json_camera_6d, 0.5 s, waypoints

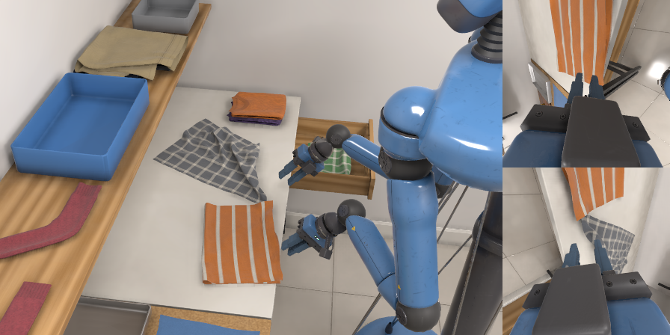R 115 32 1968, -68 57 45, -73 -54 -42, 31. L 107 227 1721, -71 48 53, 69 64 34, 16. Base. Camera 2083, 2 -79 -62
{"right": {"position": [0.115, 0.032, 1.968], "rotation": [-0.005, 0.617, -0.787, -0.730, -0.540, -0.418], "gripper": 0.031}, "left": {"position": [0.107, 0.227, 1.721], "rotation": [0.176, -0.602, 0.779, 0.687, 0.642, 0.341], "gripper": 0.016}, "base": [0.000, 0.000, 0.000]}

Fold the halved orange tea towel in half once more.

{"right": {"position": [0.109, 0.029, 1.969], "rotation": [0.019, 0.619, -0.785, -0.763, -0.499, -0.412], "gripper": 0.035}, "left": {"position": [0.103, 0.217, 1.733], "rotation": [0.242, -0.588, 0.772, 0.691, 0.663, 0.288], "gripper": 0.013}, "base": [0.000, 0.000, 0.000]}
